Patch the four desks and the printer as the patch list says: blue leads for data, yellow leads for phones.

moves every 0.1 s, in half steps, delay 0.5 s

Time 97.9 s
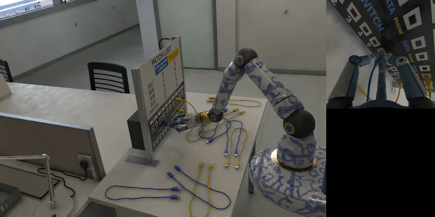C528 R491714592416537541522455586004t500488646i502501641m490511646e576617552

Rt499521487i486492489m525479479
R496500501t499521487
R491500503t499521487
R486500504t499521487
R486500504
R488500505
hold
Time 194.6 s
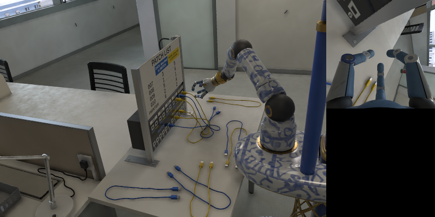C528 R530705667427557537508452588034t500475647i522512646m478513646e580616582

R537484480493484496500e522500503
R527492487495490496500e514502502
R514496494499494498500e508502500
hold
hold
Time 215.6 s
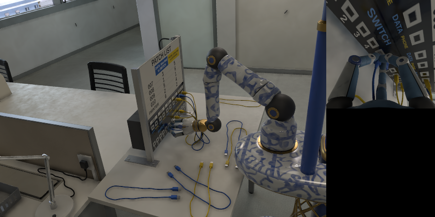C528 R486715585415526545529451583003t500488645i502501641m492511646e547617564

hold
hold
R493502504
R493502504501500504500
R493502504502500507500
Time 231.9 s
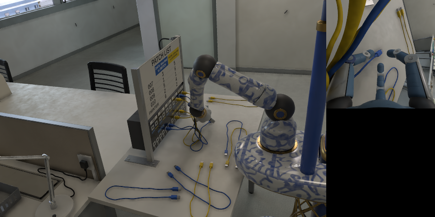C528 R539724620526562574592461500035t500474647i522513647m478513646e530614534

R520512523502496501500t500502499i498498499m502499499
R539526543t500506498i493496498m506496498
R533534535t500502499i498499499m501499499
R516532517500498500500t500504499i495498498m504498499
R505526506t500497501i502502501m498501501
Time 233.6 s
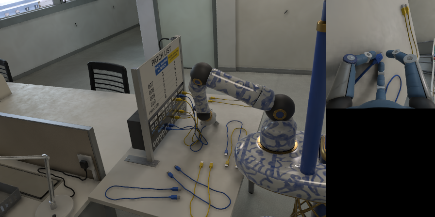C528 R545733626523561576592461504026t500480646i519511646m482512646e528623539

Rt500517490i484490488
Rm522482482
R500506500
hold
hold
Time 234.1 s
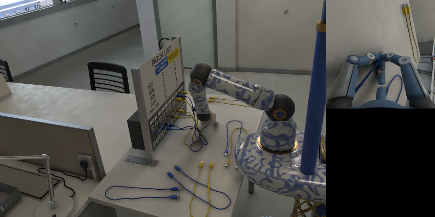C528 R545734626523561576592461504008t500487644i507504642m489510645e527624539

hold
R500500500
R500492500t500516491m521481482
R500478500
R500464500t500514493i488494492m519482485
R501458498t500510495i493497496m514485489
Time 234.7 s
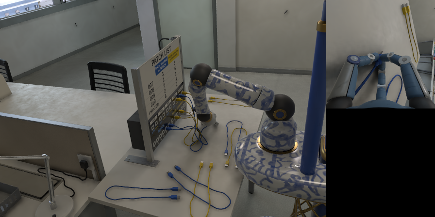C528 R545734626523561576592461504008t500488644i507504641m489510645e527624539

R500462500
R500478500t500511494i494497496m514485489
hold
hold
hold
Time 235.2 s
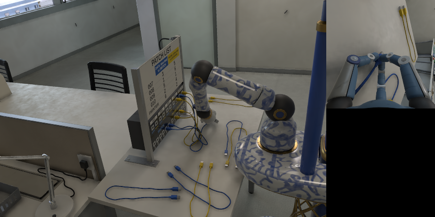C528 R545727626523561575592461504007t500487644i505503641m489509645e529619537

R499484498
R499466498i494498497m514484489
R498444493500498500500
R493428488498494501500
R485422475496480501500
R477426460496462499500t500514492i492496495m516482486
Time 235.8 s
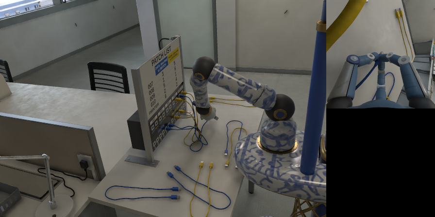C528 R545724626523562575592461504007t500486644i506503641m488509645e530616536

R469442451496450499500t500516491i489495493m519480483
R464458447494442498500t500518489i487493491m521479481
R461468451492440498500
R458468452492438498500i488494492
R458468452494438498500
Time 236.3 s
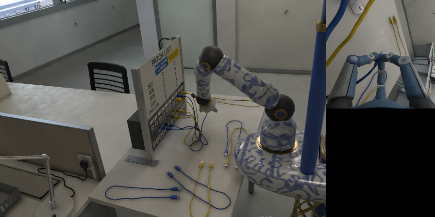C528 R543709623517563576592461511007t500486645i506503641m488509645e538602530

R458468454498440499500
R459468454500440500500
R460468452500438500500
R463468449498438499500
R461470451500440500500
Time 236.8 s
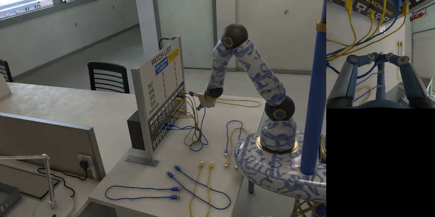C528 R532697609479567571572462557007t500487644i505502641m488508645e562584529

R446484463505444506500t499519489i489494493m522479480
R428500476507452512500
R424518496508470521500
R431528513511488526500
R444528519512498529500
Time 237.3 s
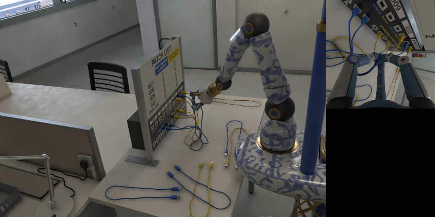C528 R520689595445568549530461587007t500487644i505502641m488508645e581577530

R459524519510500528500i490495493m522478479
R475518513510500524500
R484512510507502517500
R492504506503502509500t499517490i493497496m519479482
Rt499513493i499500500m514481487
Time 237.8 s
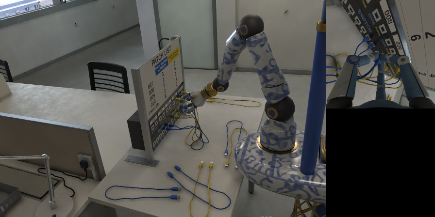C528 R503689589423556531504456590006t500487644i505502641m488508645e575582540

Rt499513493
R500502500t499513493
Rt499513493
hold
R498500501
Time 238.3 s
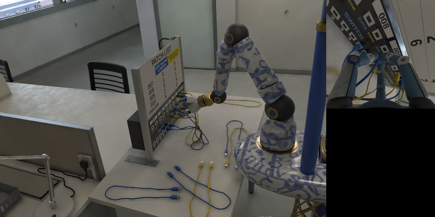C528 R495692592415539535513451586006t500487644i505502641m488508645e566590550

R486500506498500499500
R479500508t499514492m515481486
R483500507498500499500
R490500505
R490498505
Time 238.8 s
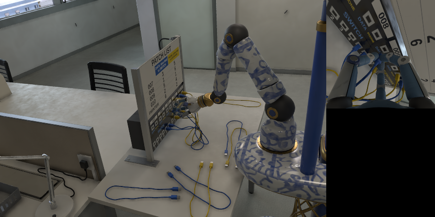C528 R495692592415539535513451586007t500486645i505503641m488508645e566591550

R490498505
R493500504
R493500502t499515492i498499499m516480485
Rt499517490i496498497m519479482
Rt499520488i493496495m521478480
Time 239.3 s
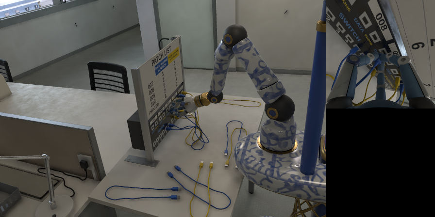C528 R491693594415540534513453587007t500486644i505503641m488508645e564592551

Rt499521488i492495495m522478479
Rt499520487
R495500503t499520488
R490500505
R486500506t499519489i493496496
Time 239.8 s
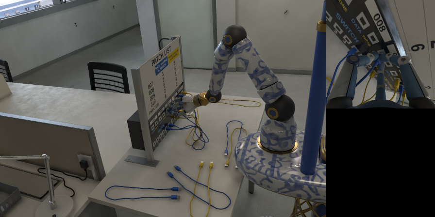C528 R490692595415540534513453587007t500486644i505503641m488508645e564592551

R486502504
R489500503t499519489
R488500505t499519488
Rt499519489
R488502505t499519489i494496497
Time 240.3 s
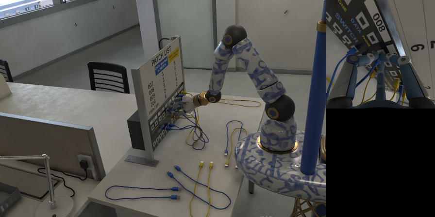C528 R490692595415540534513452587007t500486644i505502641m488508645e564592551

Rt499519489i494497497
R486502504t499519489
Rt499519489
Rt499519489m521478480
Rt499519489i495497497
